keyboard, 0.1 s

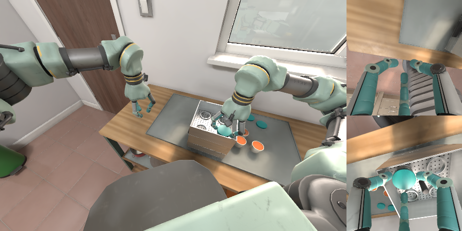R 221 390 296, 0 100 0, -39 0 92, 60, tips 0 -38 147, 33 19 146, -32 19 147. L -138 365 372, 0 100 -1, 95 0 31, 31, tips 0 23 146, 21 -12 147, -20 -12 146. Base. Camera 1298, 0 73 69, 100 0 0

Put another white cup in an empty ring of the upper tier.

R> d6 r14 e2 z5
